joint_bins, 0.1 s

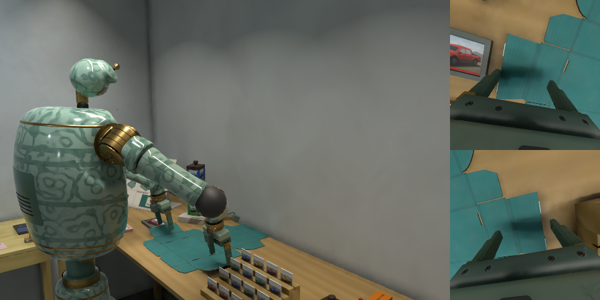R joints 44 53 -74 105 66 -77 86, 417 -270 808, 21 2 -98, -14 -99 -5, 100. L joints 60 34 -88 89 73 -76 76, 477 157 808, 19 -6 -98, -14 -99 4, 98. Torso joints 388. Base. Camera -571 -1319 1459, 69 71 -17, 72 -70 -1

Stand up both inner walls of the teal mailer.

125 125 127 122 124 133 125 231 125 126 128 122 124 133 125 233 128 128 128 128
